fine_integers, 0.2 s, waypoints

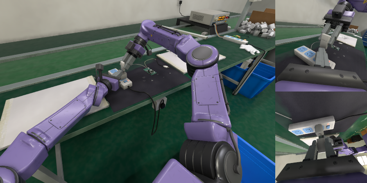R 563 -418 104, 11 70 -70, -99 15 0, 27. L 560 -379 75, 38 -92 -10, -92 -38 0, 0. Camera 106 -57 434, 53 -53 -66, -71 -71 0
56322,-41837,10410,-16081,18624,6658,2696,55978,-37883,7459,15820,-10625,14293,0

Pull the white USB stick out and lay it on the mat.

56600,-42127,10810,-16041,18779,6587,43,55982,-37917,6261,16131,-10784,14032,0
